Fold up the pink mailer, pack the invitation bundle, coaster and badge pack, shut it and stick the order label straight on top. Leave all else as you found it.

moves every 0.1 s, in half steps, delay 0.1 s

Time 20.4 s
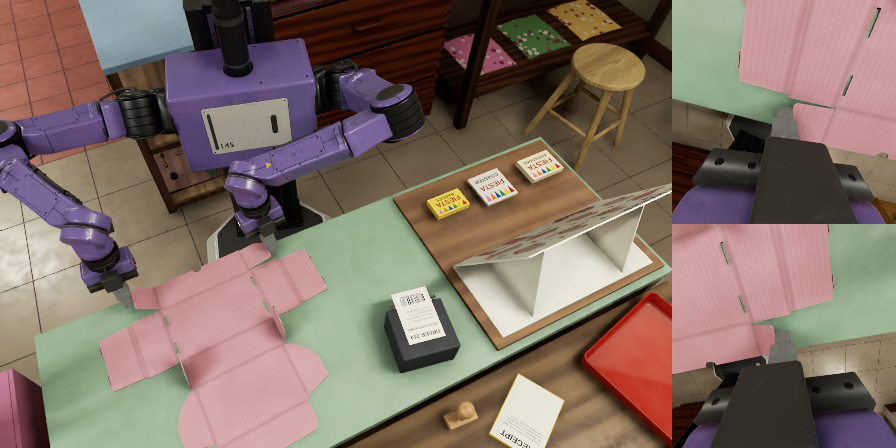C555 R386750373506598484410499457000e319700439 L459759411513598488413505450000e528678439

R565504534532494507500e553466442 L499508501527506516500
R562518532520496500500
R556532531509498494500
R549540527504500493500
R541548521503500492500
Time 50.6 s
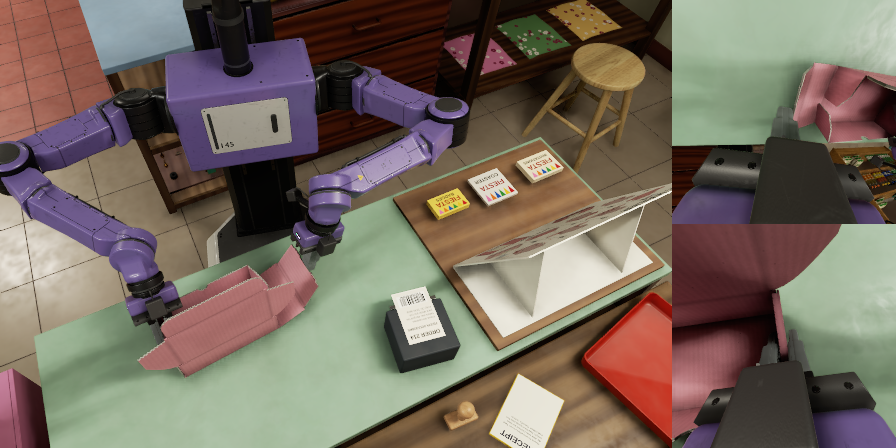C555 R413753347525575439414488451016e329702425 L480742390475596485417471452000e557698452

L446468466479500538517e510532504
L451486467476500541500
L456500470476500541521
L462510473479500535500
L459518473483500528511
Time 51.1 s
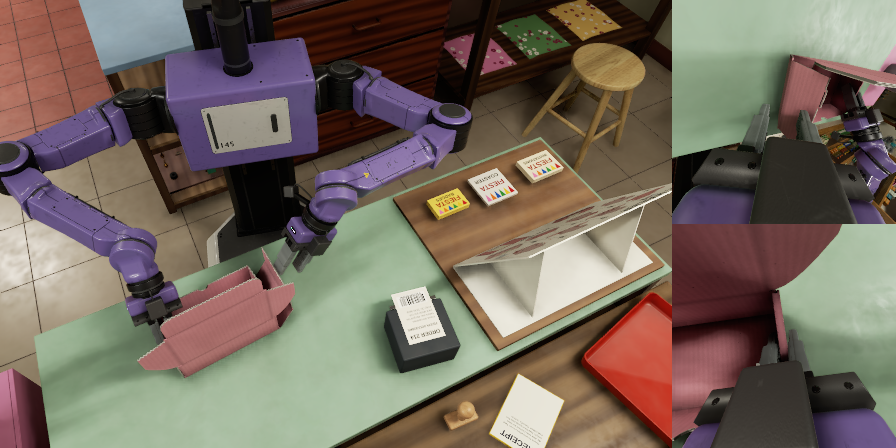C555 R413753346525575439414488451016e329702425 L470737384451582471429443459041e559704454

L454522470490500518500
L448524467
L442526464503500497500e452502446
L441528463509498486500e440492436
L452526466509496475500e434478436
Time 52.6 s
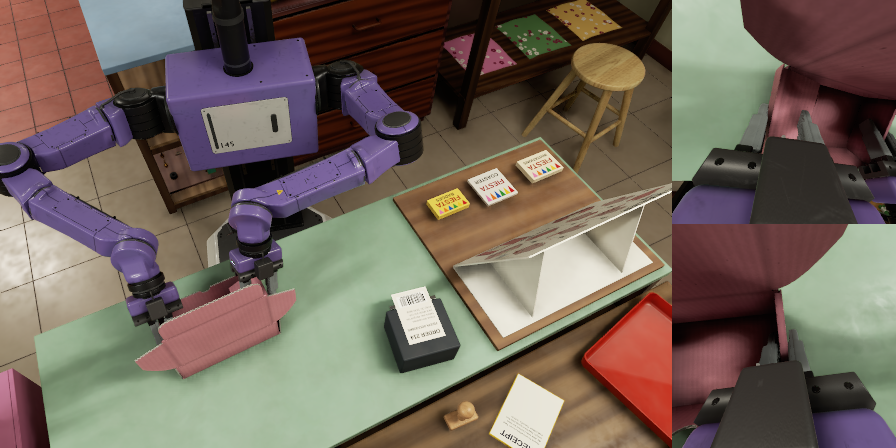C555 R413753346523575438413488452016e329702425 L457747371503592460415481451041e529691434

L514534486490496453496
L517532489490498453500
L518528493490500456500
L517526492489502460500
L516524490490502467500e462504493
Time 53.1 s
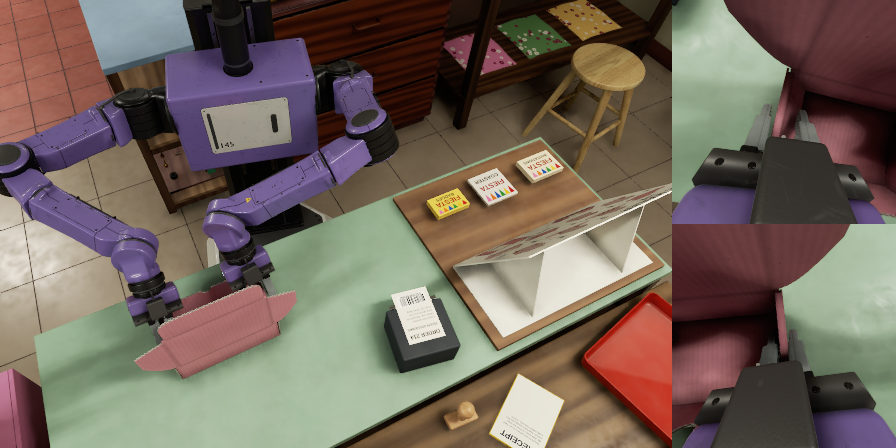C555 R413753346523575438413488452016e329702425 L460753369533582453414506450036e515687431

L513516493493502479500
L514514494497500489475
hold
L513516496
hold
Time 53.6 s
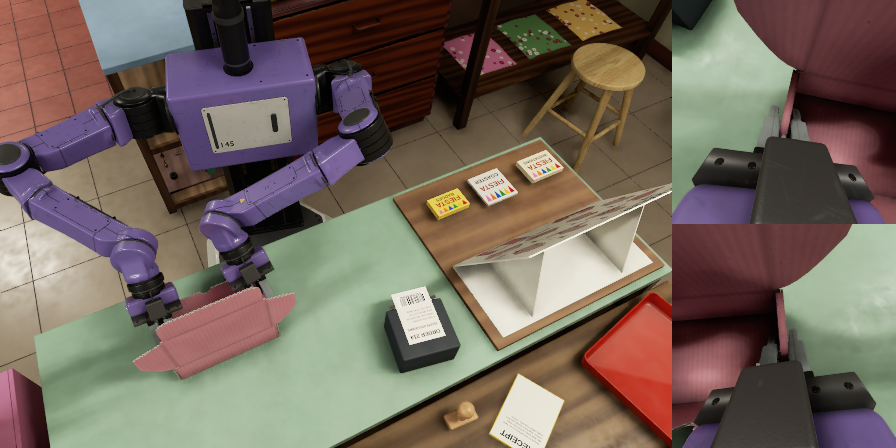C555 R412753346523575438413487452016e329702425 L461753368540575447413511451017e512686431

L504520496
L506524497507496496494
L507528496
L509534497
L509540497
L509544497
L509548497
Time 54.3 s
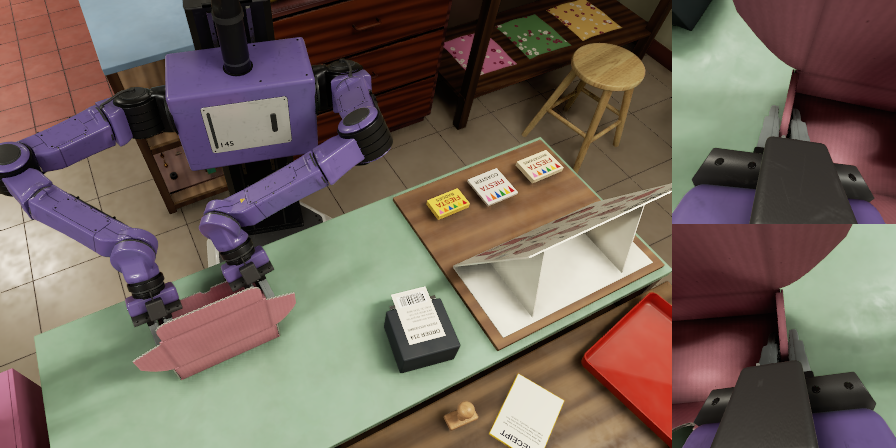C555 R412753346523575438413487452016e330702424 L461753368539575447413511452017e512686431

hold
hold
hold
hold
L510546499
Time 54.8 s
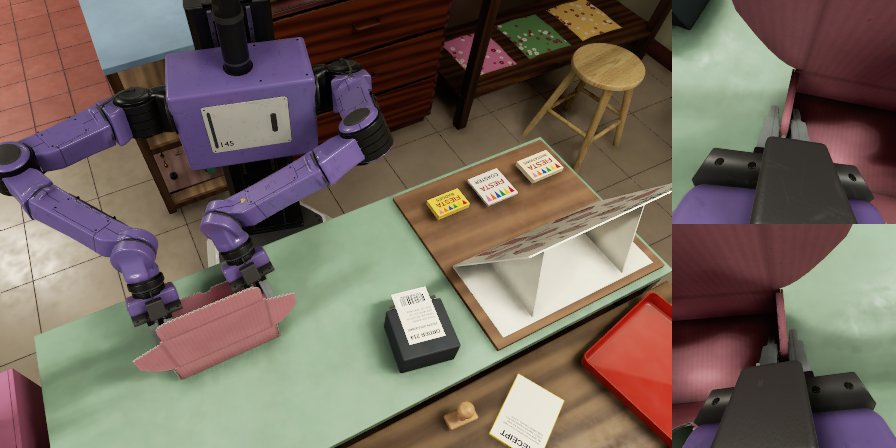C555 R412753346523575438413487452016e330702424 L461753368539575447413511452017e512686431

hold
hold
hold
R499514499501502504500 L506528494506504494500
R499514496501506504500 L501512493506512494500
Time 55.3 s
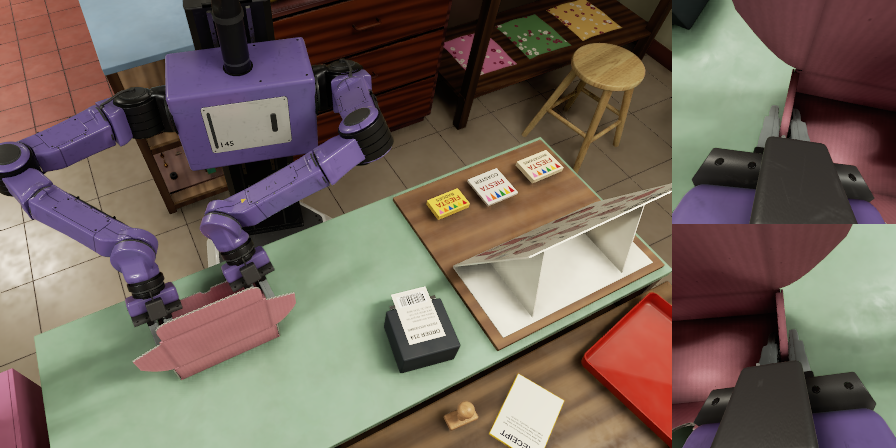C555 R412753346523575438413487452016e330702424 L461753368539575447413511452017e512686431

R499514496501510504500 L501510490e507508499
R499512496501510504500 L506510489507506496510
L509512483
L510510479
L509510477501500499500
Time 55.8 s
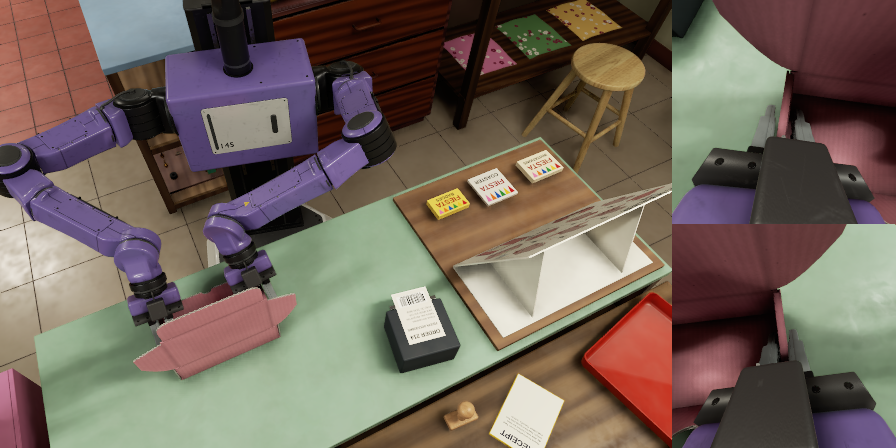C555 R412753346520575438411488456016e330702424 L462754366537576446411514457026e514687430

L511514477
hold
L504510490500500500486
hold
L500508497
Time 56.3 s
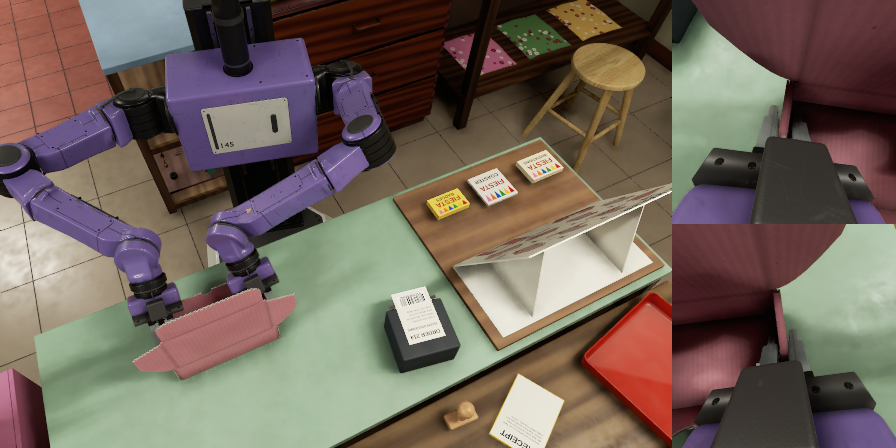C555 R412753346520575437411488457016e330702424 L464756363537576446411514457018e514689430

L501512499
L501518499
L504522499
L504528499
L504530499
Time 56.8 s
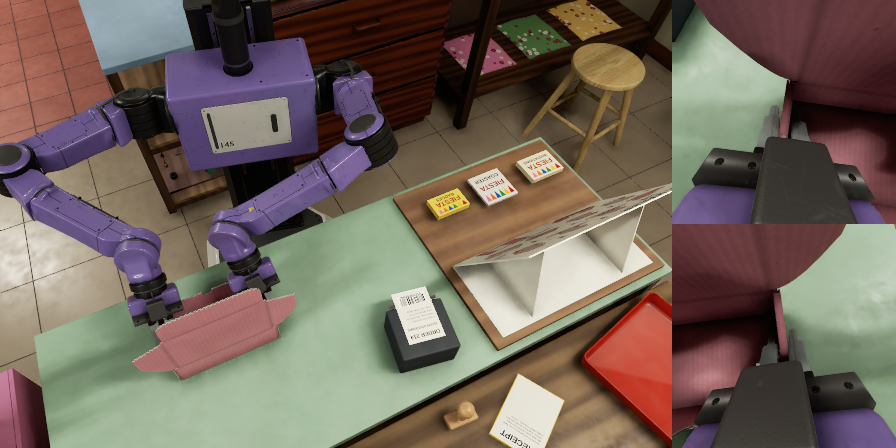C555 R412753346520575437411488457016e330702424 L464756363535576445410512458017e515689430

L504532499
L504534499
Le492518494
hold
hold
hold
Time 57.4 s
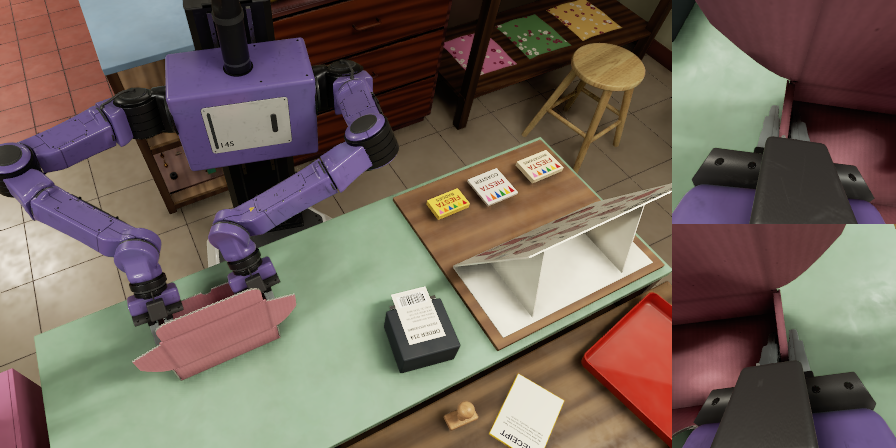C555 R412753346520575437411488457016e331702423 L463756363535576445410511458016e515690430

hold
L504540499
L504544499
hold
L506546500
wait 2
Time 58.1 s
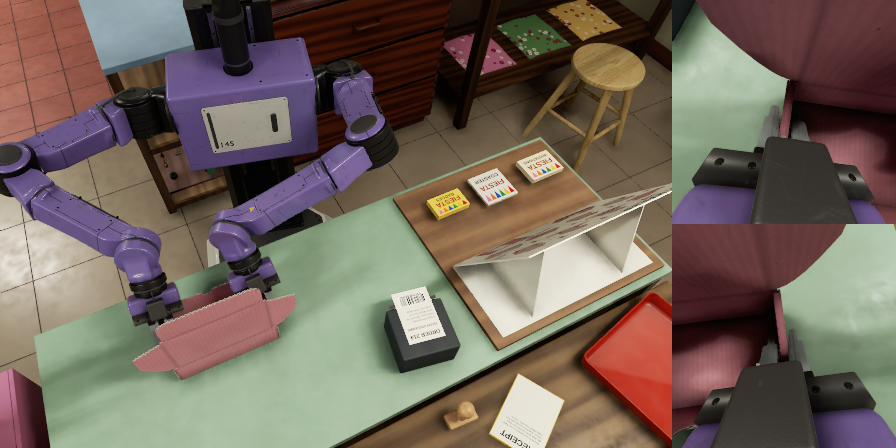C555 R412753346520575437411488457016e331702423 L463756363535576445410511458017e515690430

hold
hold
hold
hold
hold
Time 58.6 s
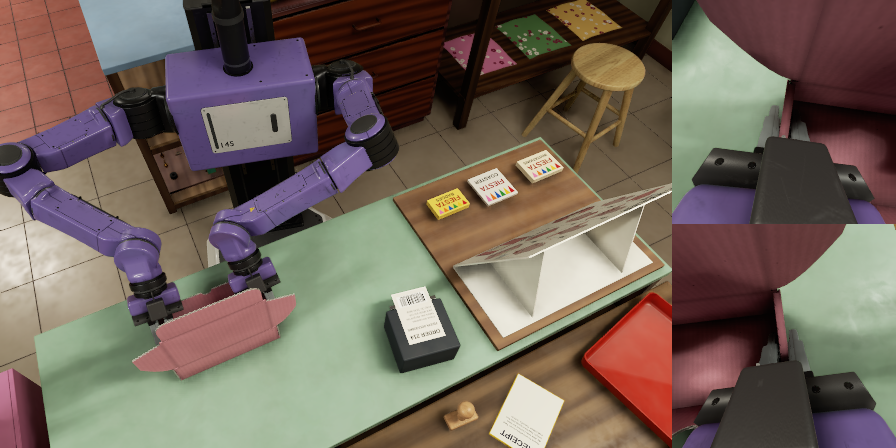C555 R412753346520575437411488457016e331702424 L463756363535576445410511458017e515690430

hold
R500506494 L503524494
R500502494501502504500 L500508492
R500500494501502501500 L500504492503498497500
R503500494504504496514 L500502492500500503513
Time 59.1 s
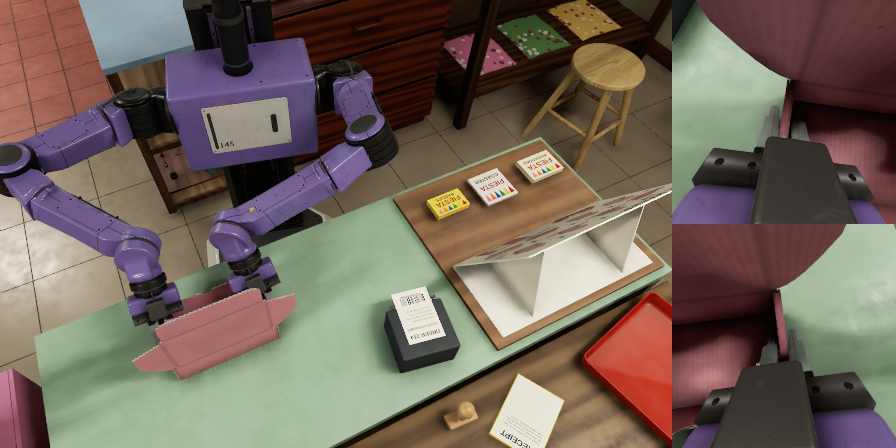C555 R412753346520575437411488457016e330702424 L463756363535576445410511458017e515690430

R510502490509502489500 L499496493494500511500e518504502
R514504483511502480500 L496492496490500518500
R517508475509500483500 L494490500491498517500
R516508473506500489500 L496494501
R510506482 L497498503
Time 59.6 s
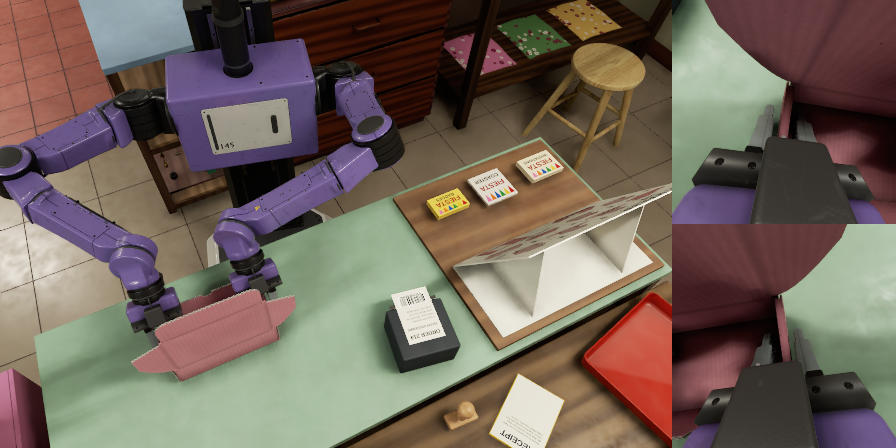C555 R414754343526577441409498458030e331702423 L463755362528576442409502458030e519690431

R504504490
hold
hold
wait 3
L500500503
R499498501 L500500506
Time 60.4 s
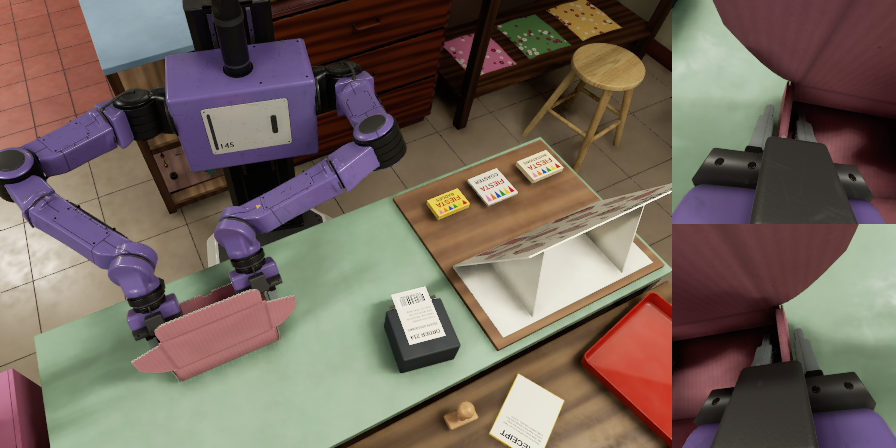C555 R415754341527577442409500458030e333702421 L463755362528577442409500458030e519689431

R499498504 L501498507
hold
hold
hold
hold
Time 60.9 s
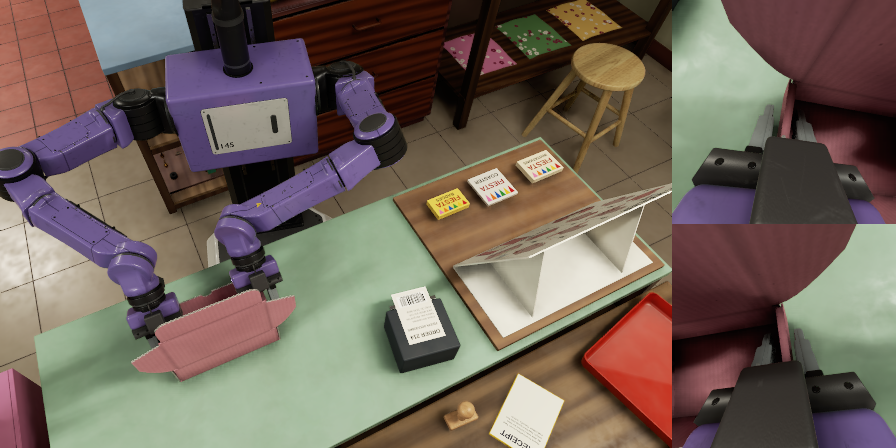C555 R415754341527577442409500458030e332702422 L463754363527577442409500458030e520689431

R500500500500500500470 L500500500500502500470
hold
R500500500
L499500501500500500500
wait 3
R501488501 L500490500
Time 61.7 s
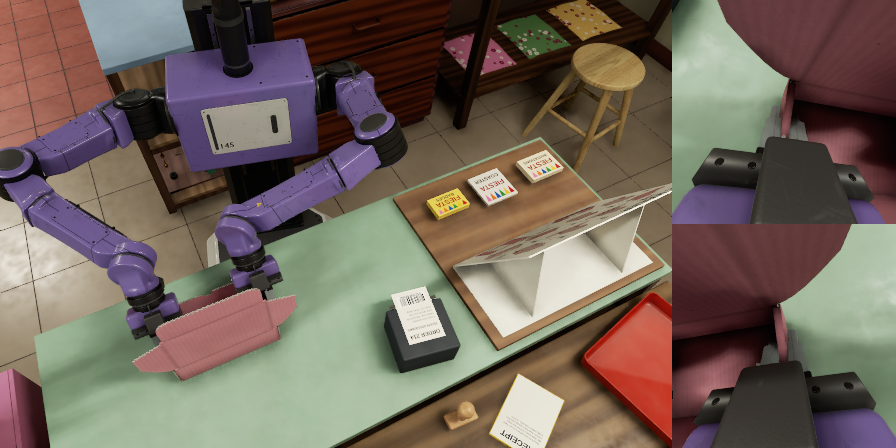C555 R415754341527577442409500458013e332702422 L463754363527577442409500458013e520689431

R501476501 L500478500
R501464501 L500466500e504490504
R501462501 L500462500
R500468500 L500468500
R500478500 L500476500
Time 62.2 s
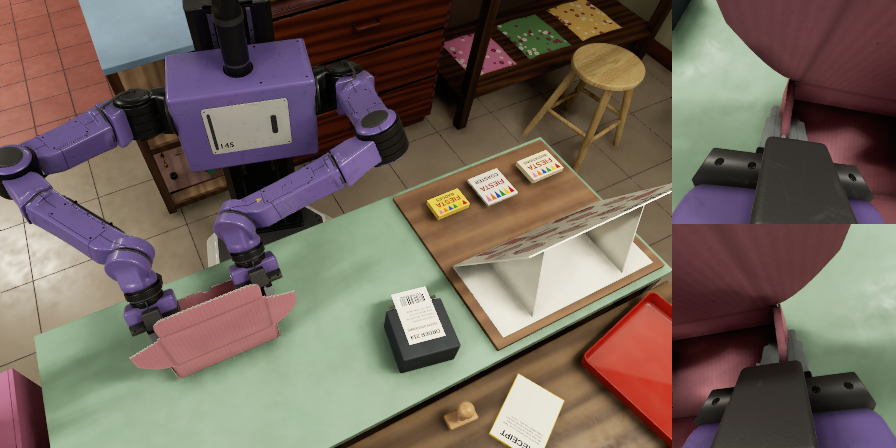C555 R415749341527577442409500458013e332700422 L463750363527577442409500458013e520687432

R500488500
hold
hold
hold
B500500502
B500500511
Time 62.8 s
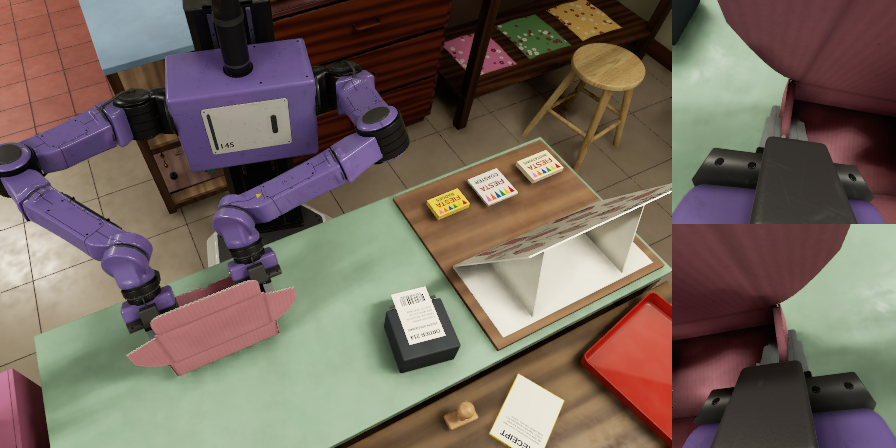C555 R415747341527577442409500458013e332699422 L463747363527577442409500458013e520686432

B500500528
R504500501 L503500500 B500500545
B500500552
L504500501 B500500546
R501498501 B500500529
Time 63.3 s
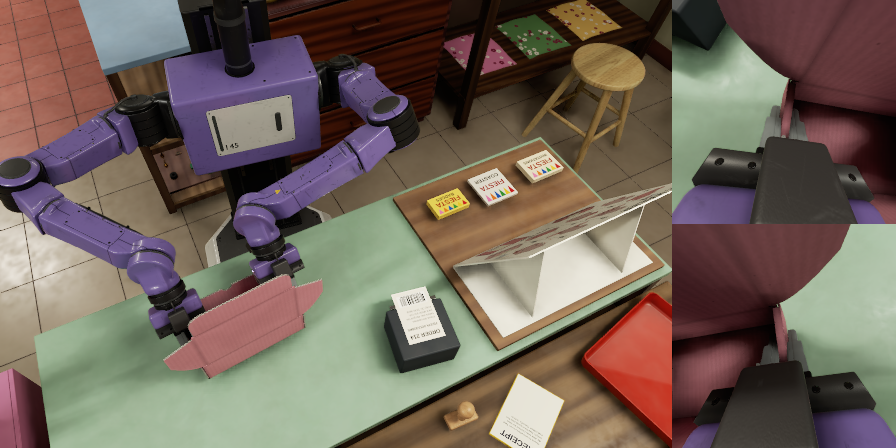C555 R433747339533577445414500448013e342699411 L478747366533577445414500448013e528686442

hold
R494500500 L493498499
hold
hold
hold
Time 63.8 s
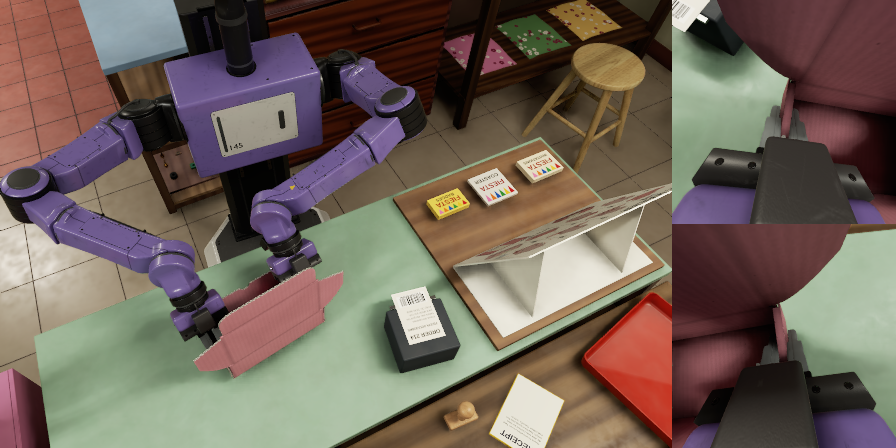C555 R441747339536577447417500444013e347699406 L485747369536577447417501444013e531686447

R508500526500510500500 L517500509500510500500
R515500550500520500500 L532500519499518501500
R524498569500526500500 L546498527499526501500
R528498577500528500500 L551498531499528501500e582512549
R528498579500528500500 L549498530500528500500e579516551
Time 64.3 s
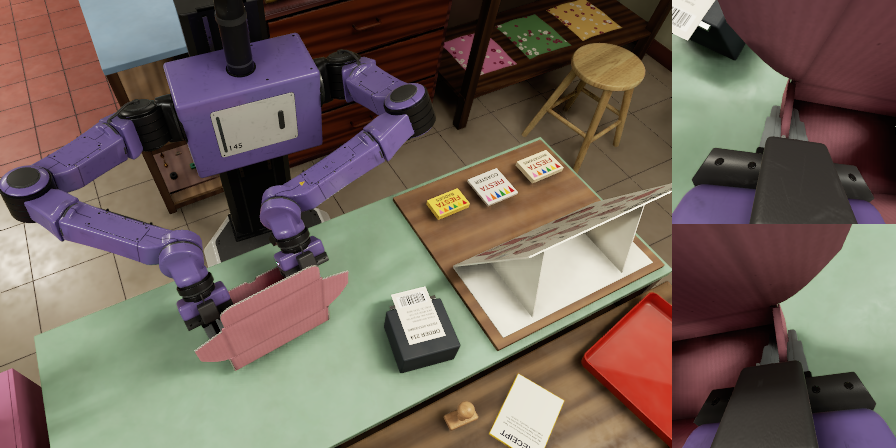C555 R443747345531577444412500452013e348698406 L489747371531577444413500451013e538686450

R526502578500526500500 L546502530500528500500e576522554
R531504574500522500500 L545502531500524500500e569518556
R533510571500518500500 L545508537500518500500e562520554
R532522558 L538522538e545516543
R527536544 L529536533501504501500e534520531
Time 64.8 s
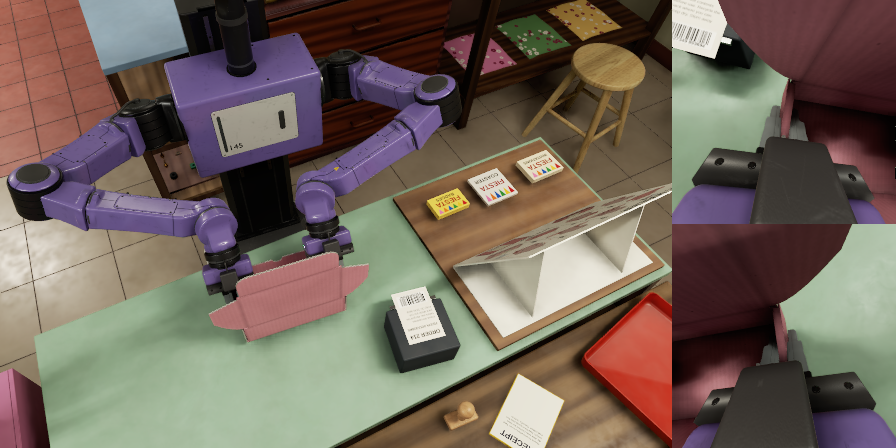C555 R449747361520577439405500469013e356692403 L499747377520576439405500469013e553689461

R518538524 L518538521
R510532513 L508532511
R504522504 L503522503
R501516504 L500516503
L499508501500500500500
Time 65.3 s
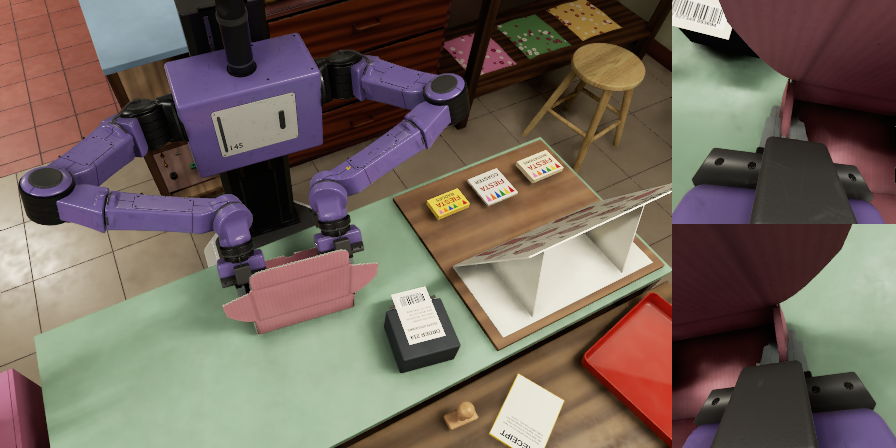C555 R453754366518577439404499471013e361693400 L503754382519577439404500471013e558693465

hold
hold
R501506499
L500504497
hold
R500504497499500499513 L500502497500500500513
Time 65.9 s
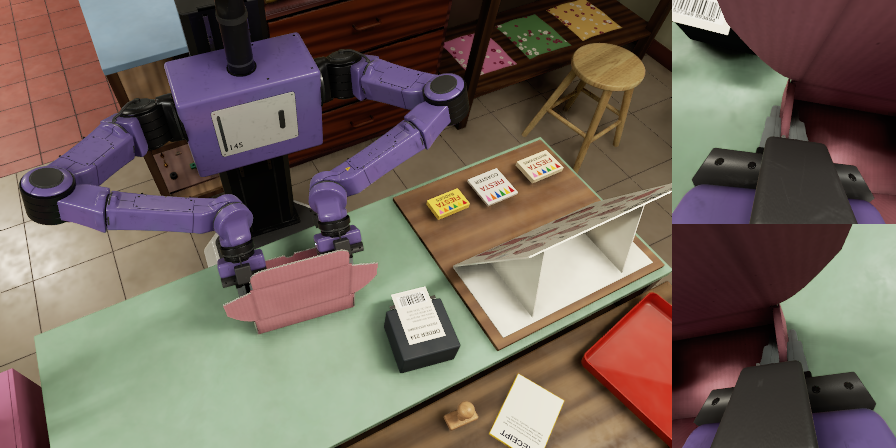C555 R453754367518577438404499471013e361693400 L503754382519577438404500471013e558693465

R501502499 L500500497
R501500499501500496519 L499484501
R503494500501500493500 L497458511
R504494501503500489500 L497422523e507468524
R504498501503500486500 L501388530e510454538
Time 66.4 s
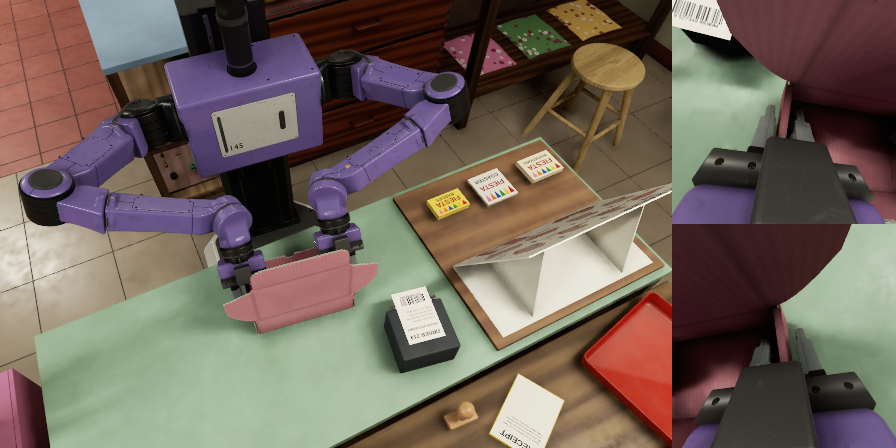C555 R453754366520577439404502471034e361693400 L503751383519577439404500471026e558692465

R504500501504500487500 L527388547e526460564
L562422571e550484597
L598462591e570518631
L624492600e574548655
L635504597507508499500e565570669
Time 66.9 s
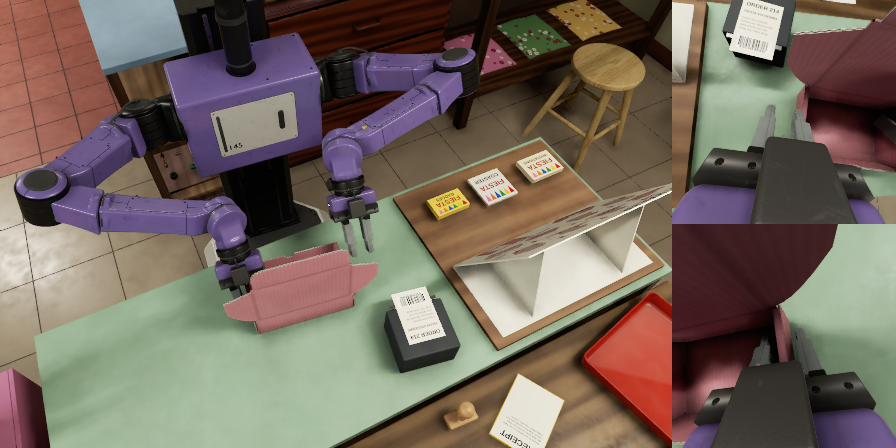C555 R454754367525576440405509471034e358695401 L513734395519576438404500471026e565687480

L639508593516526493500e547578679
L641508591524544490540
L644508591527556487540
L644506591530558487540
L644508591531560486526
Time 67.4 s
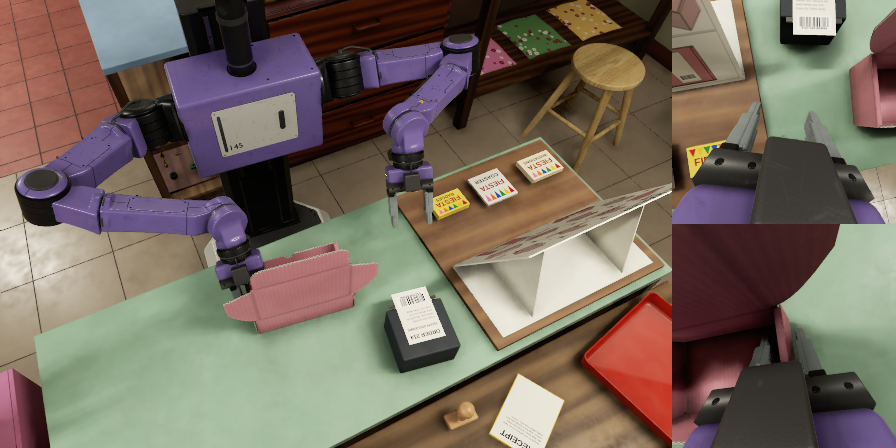C555 R454754367525576440405509471034e358695401 L542735414509583445400507495075e574702515

L642506590531560486500
L641508591531560486500
L641506591531560486500
L644508591531560486500
L644508591533560487500
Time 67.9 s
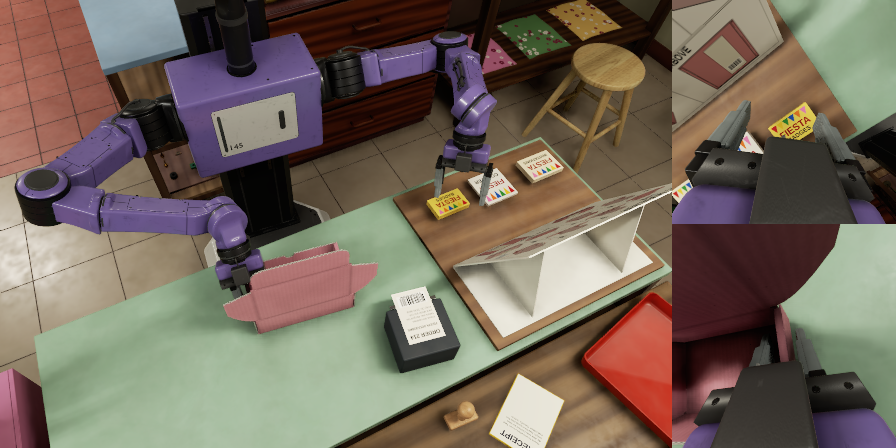C555 R454754367525576440405509471034e358695401 L571736432498593462409514539091e572711532

L644508591533560487500
L642506590531560486500
L642506590531560486500
L644506591531560486500
L642506593533560485500
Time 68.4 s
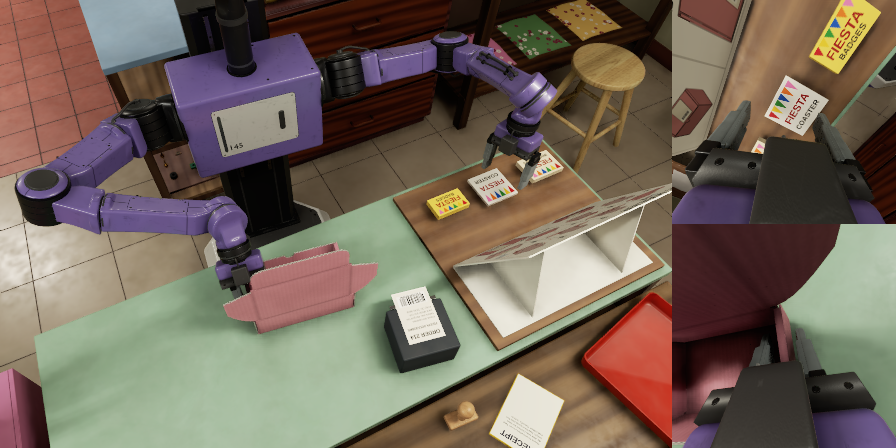C555 R454754367525576440405509471034e358695401 L600738450495599485435508575091e572711531

L641516591527550487500
L638530589518532490500
L613542574
L575542550
L538532527
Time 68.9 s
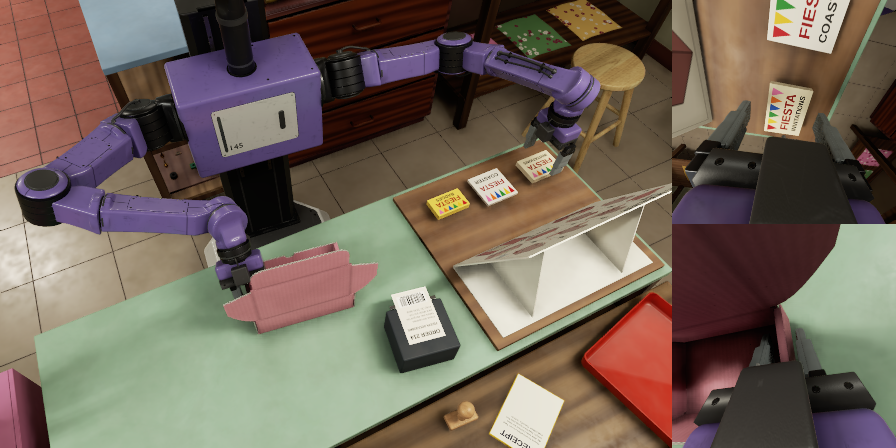C555 R454754367525576440405509471034e358695401 L627743466499600499458500591091e573708527

hold
L504508504
hold
hold
hold
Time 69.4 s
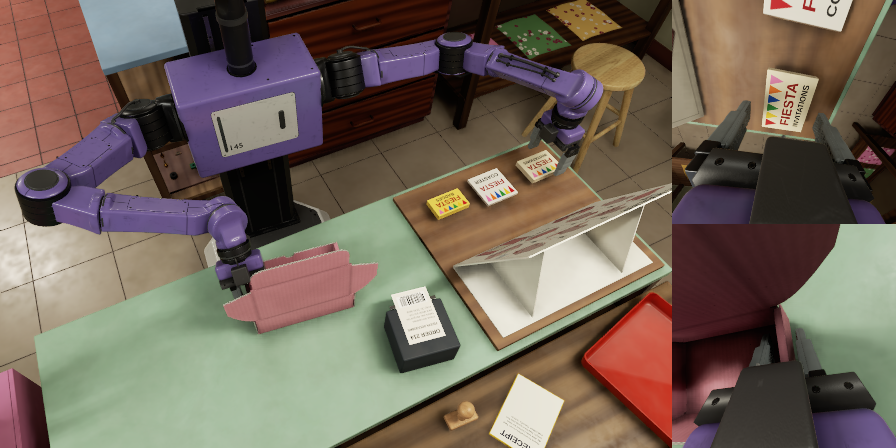C555 R454754367525576440405509471034e358695401 L630746468500600500458500591091e573708527

hold
hold
L500498500
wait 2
L492510500
L483524500
L484538501
L490542501
L496534501
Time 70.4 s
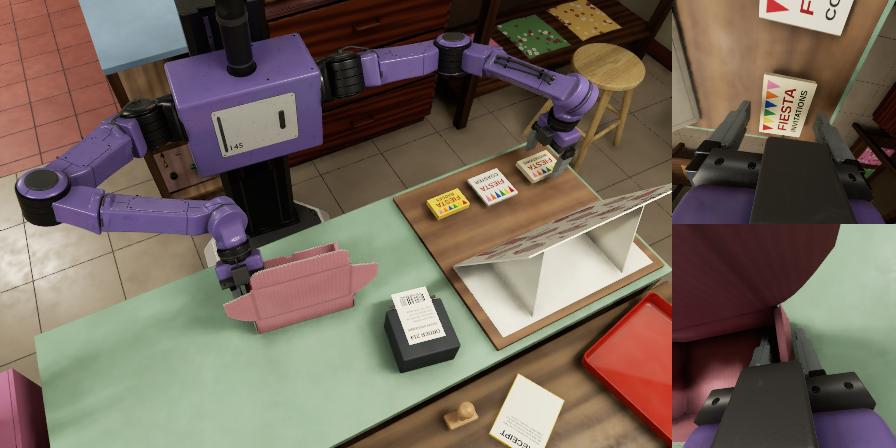C555 R454754367525576440405509471034e358695401 L629749468500600500458500591091e573710529

L497524500500500500497
hold
L500506500
hold
hold
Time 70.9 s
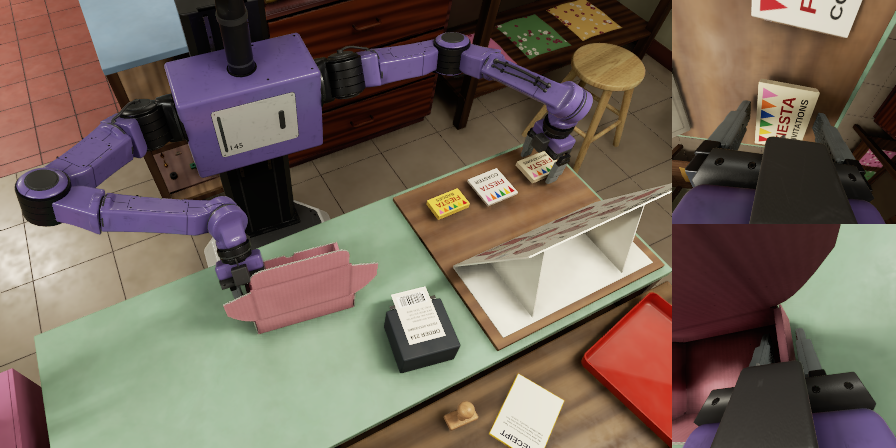C555 R454754367525576440405509471034e358695401 L628754469500600500458500591091e572711530

L500500500500500500497
hold
L500498500500500500497
hold
L500500500500500500497
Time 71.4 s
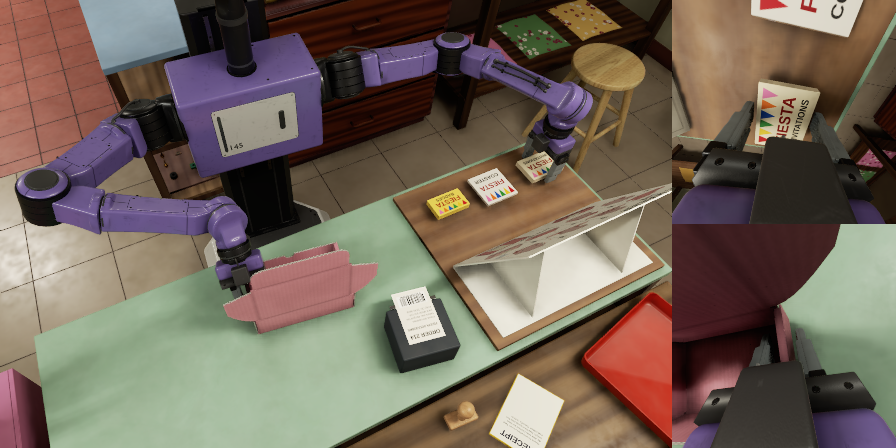C555 R454754367525576440405509471034e358695401 L628754469500600500458500591082e572711530

hold
L500500500500500500497
hold
L500500500500500500497
hold
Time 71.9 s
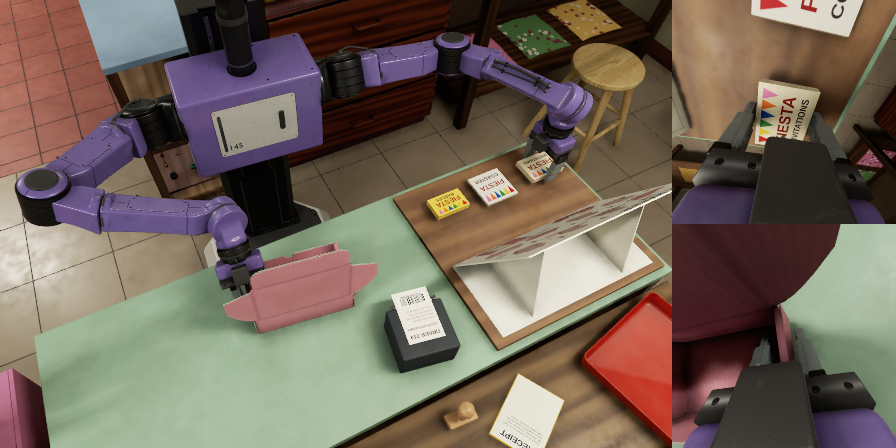C555 R454754367525576440405509471034e358695401 L628754469500600500458500591076e572711530

L500500500500500500497
hold
L500498500500500500497
hold
L500498500500500500497
hold
L499500501500500500497
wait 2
L500482500
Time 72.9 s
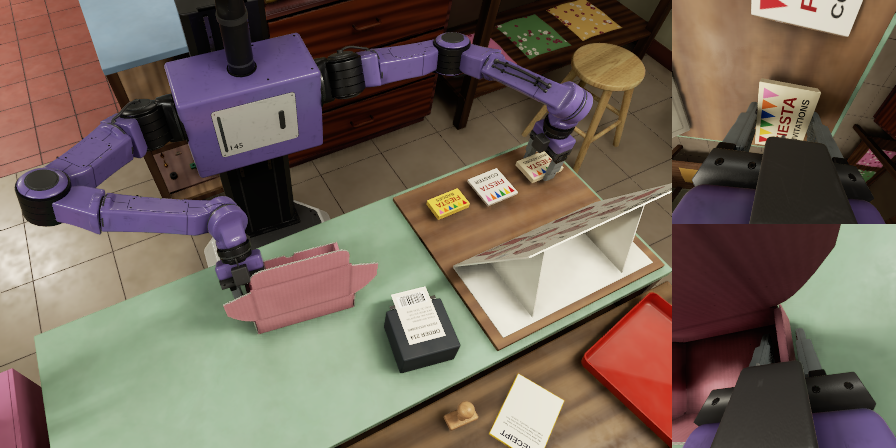C555 R454754367525576440405509471034e358695401 L628754469500600500458500591069e572711530

L493464496
L459444476
L418436451
L387432434500502500500
L376434428500504500500
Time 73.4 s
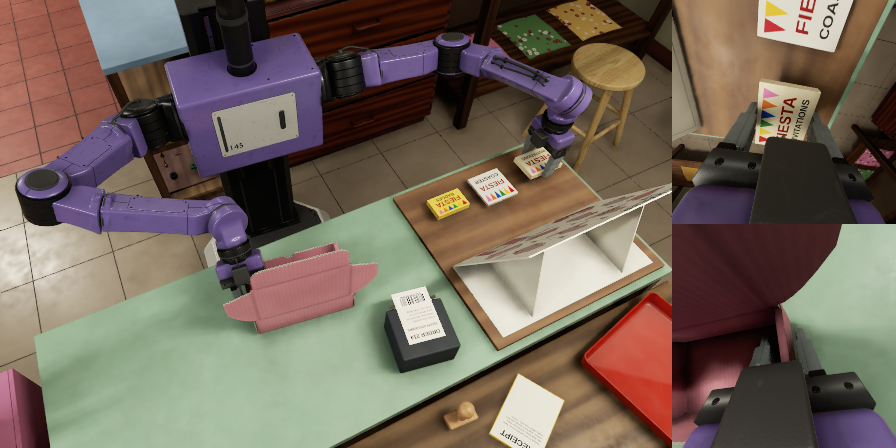C555 R454754367525576440405509471034e358695401 L623747466500600500458500591069e572710530

L370442426500506500500
L366454424
L361470421500506503500
L359484420500506503500
L358492418500506503500
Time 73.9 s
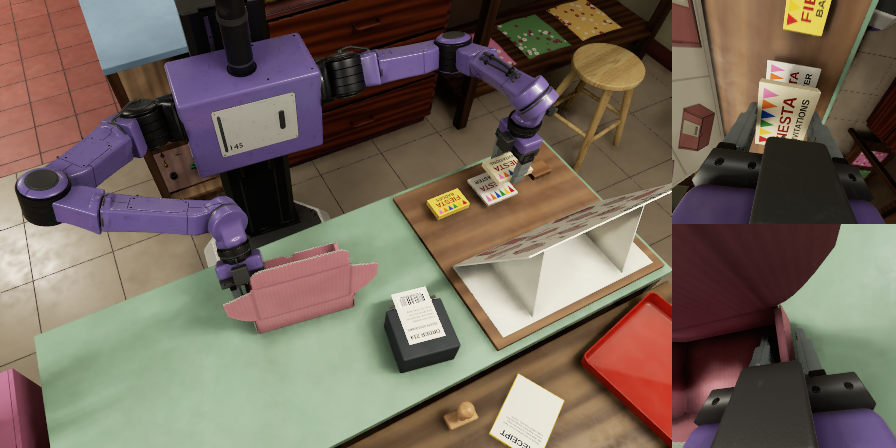C555 R454754367525576440405509471034e358695401 L597736451501600500460501592069e573708527

L358494418501506501500e509468443
L358494418e508468431
L358496418499506501500
L358496418499506501500
L358496418499506501500
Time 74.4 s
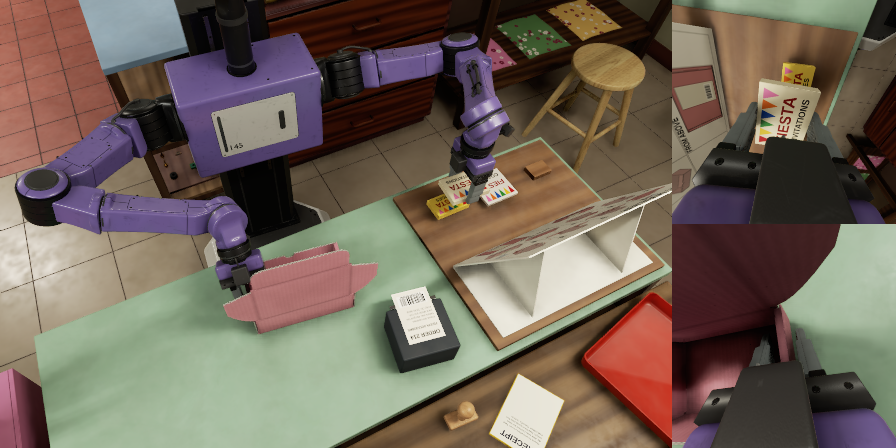C555 R454754367525576440405509471034e358695401 L568734434501600500464500593069e574701515

L358494418500506503500
L358494418e478456390
L358496418499506501500e470460384
L358496418e461464384
L358496418499506501500e448464379
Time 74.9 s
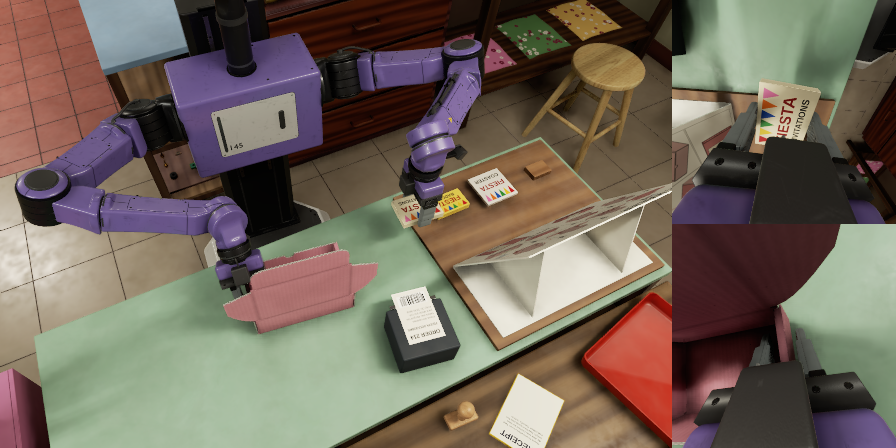C555 R454754367525576440405509471034e358695401 L539733418500600500467500595069e571692494

L358496418499506501500e437466379
L355496418e426468382
L355494418499504501500e415474385
L358494418e405480389
L358496418e396486395
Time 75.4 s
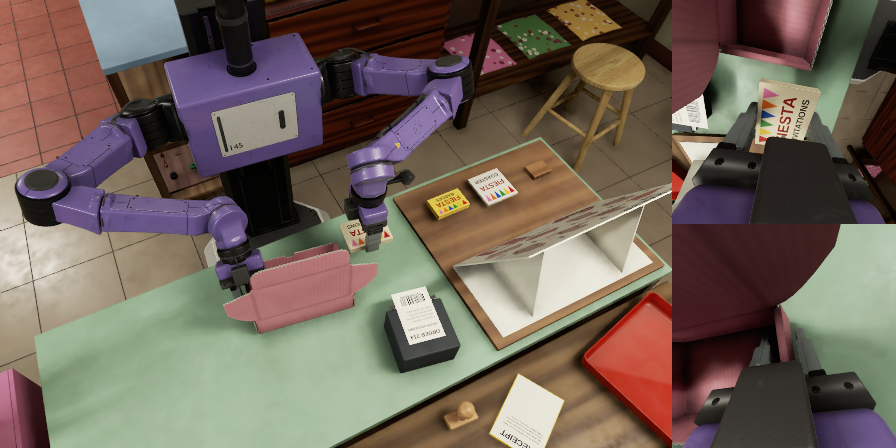C555 R454754367525576440405509471034e358695401 L510732401501600500471500596069e558684469

L358498418e386490402
L363508421e383500410
L390546434e407524429
L424592451e441548446
L461632471e478568463
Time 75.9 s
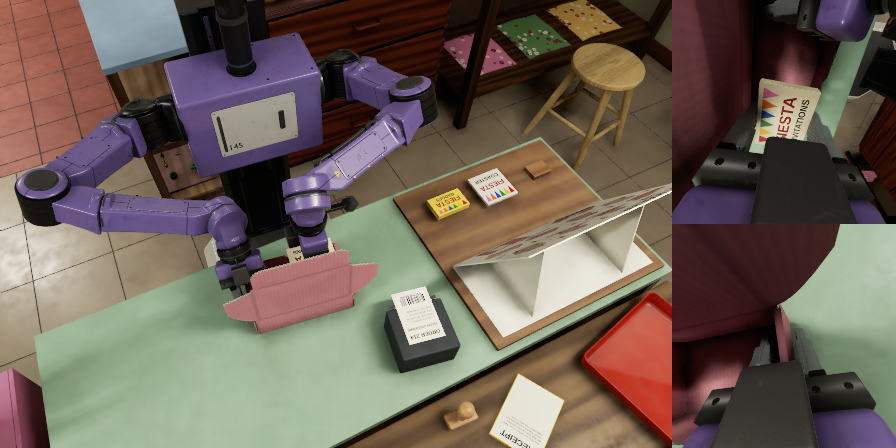C555 R454754367525576440405509471034e358695401 L482733386501600501471500596069e535683450

L486644486e500576475
L496620496
L499582499
L500542500
hold
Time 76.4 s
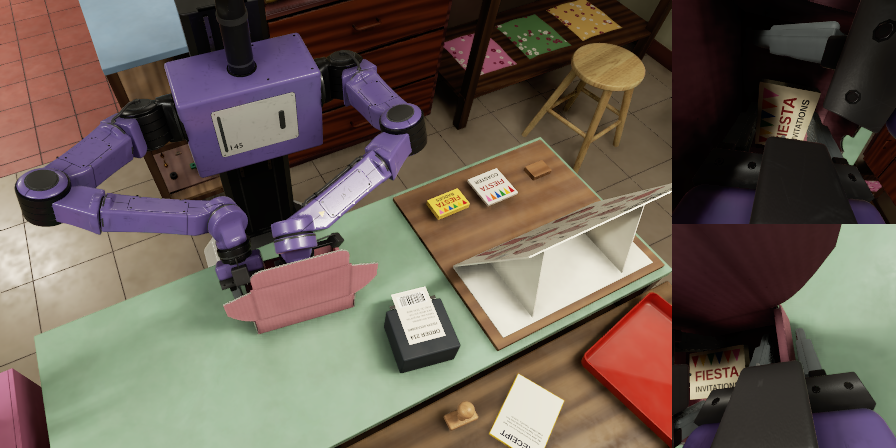C555 R454754366525576440405509471034e358695401 L477757382500600500471500596069e533696444

hold
hold
hold
L500500500500500500513
hold
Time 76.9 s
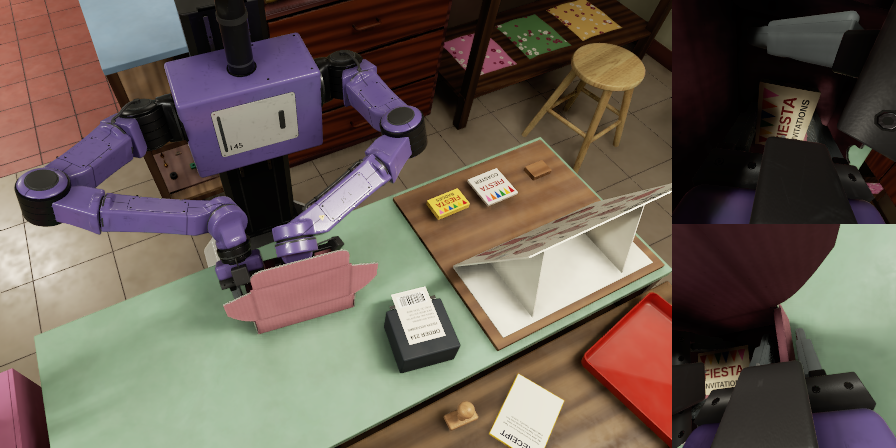C555 R454754367525576440405509471034e358695401 L477760382500600500471500596074e533697444

hold
hold
L500468500
L500412500
L510364504e497434517
L527344513e507428527
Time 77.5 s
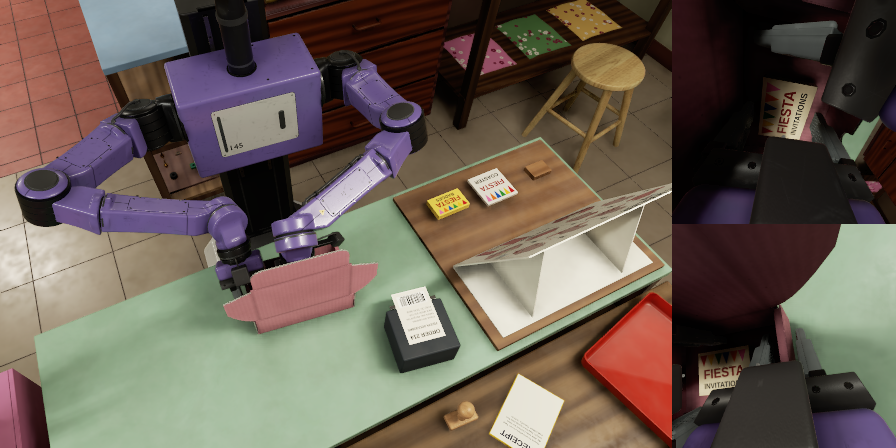C555 R454754366525576441405509471034e358695401 L477752382500600500471500596082e533694445

L563372527500496500500e538440544
L606424545500490500500e576464563
L642474559501474501500e604484583
L662502568503452500500e614496598
L666512575503434500512e607496611
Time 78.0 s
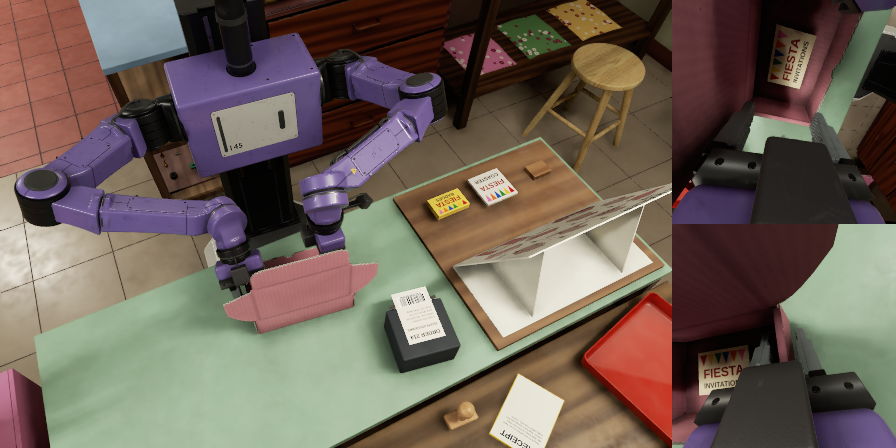C555 R454754367525576441405509471034e358695401 L495733389500600499464501593082e543683455

L662512585501424499500e598502619
L658514594501420499500e588506629
L653512601503418500500e578514636
L652514603503418500500e567522639
L651512604503418500500e556532639
